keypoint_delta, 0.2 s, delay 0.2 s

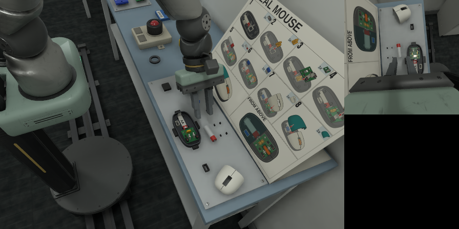R 87 495 376, 17 89 -43, -93 0 -37, 24. Camera 558, 1 80 59, 100 -1 0

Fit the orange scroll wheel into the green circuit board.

R526507549502496494502496494
